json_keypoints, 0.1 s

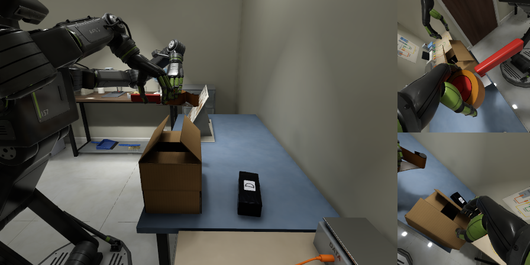R 466 -44 353, 0 0 -100, 99 12 0, 40, tips 15 19 124, 21 74 125, 4 75 125, -13 75 122, -28 77 109. L 475 262 310, -1 2 -100, 1 100 2, 96, tips 15 11 123, 21 -106 123, 4 -107 125, -12 -104 122, -27 -99 105. Base. Camera 615 -694 498, -2 93 -37, 100 2 0
{"right": {"points": [466.0, -44.6, 472.6, 435.6, -47.6, 352.7, 495.5, -40.7, 352.5], "thumb": [15.1, 19.1, 123.9], "index": [21.0, 74.2, 125.0], "middle": [3.9, 74.6, 125.0], "ring": [-12.6, 75.0, 121.8], "little": [-27.7, 77.0, 109.3]}, "left": {"points": [476.7, 260.1, 429.8, 476.1, 320.0, 310.7, 474.8, 204.0, 308.9], "thumb": [15.1, 10.8, 122.9], "index": [21.4, -106.5, 122.6], "middle": [3.8, -106.6, 125.0], "ring": [-12.3, -104.3, 122.0], "little": [-27.3, -99.5, 104.9]}, "base": [0.0, 0.0, 0.000]}

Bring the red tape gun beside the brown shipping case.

{"right": {"points": [465.8, -43.5, 473.0, 435.3, -46.7, 353.0, 495.6, -39.7, 352.9], "thumb": [15.2, 19.0, 123.9], "index": [21.1, 74.2, 125.1], "middle": [3.9, 75.0, 125.4], "ring": [-12.6, 75.2, 121.9], "little": [-27.7, 76.9, 109.3]}, "left": {"points": [475.6, 261.5, 374.5, 475.2, 316.5, 255.2, 474.1, 209.5, 253.8], "thumb": [11.2, -20.3, 125.0], "index": [19.6, -86.1, 126.6], "middle": [4.6, -84.7, 125.9], "ring": [-9.6, -94.4, 123.9], "little": [-27.5, -100.7, 104.2]}}
